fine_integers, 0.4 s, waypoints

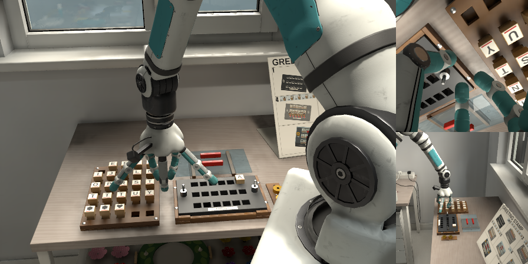R 469 -271 822, 0 -1 -100, 48 -87 0, 31, tips 0 -24 147, 113 -37 129, 13 19 147, -14 19 147, -113 -36 130. Base. Camera 99 367 1350, 35 -80 -48, -92 -40 -1
46912,-27055,82193,30354,7840,-88,3115,0,-2399,14697,11257,-3685,12901,1347,1886,14680,-1384,1907,14700,-11254,-3646,12952,0,0,0

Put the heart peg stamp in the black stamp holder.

53473,-20263,81355,30389,7862,11,3123,0,-2463,14702,11299,-3708,12969,1348,1870,14683,-1368,1904,14703,-11250,-3648,12968,11,1,1
